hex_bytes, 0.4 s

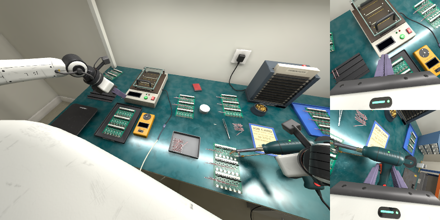R 434 400 125, 59 76 27, 80 -61 -4, 44. L -227 440 473, 31 88 37, 77 0 -64, 1. Base. Head 27 50. Camera 519, 0 76 64, 100 0 0

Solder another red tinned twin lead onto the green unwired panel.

800800800800800800B388B0CF186B69A746AA8FAC800800800800800
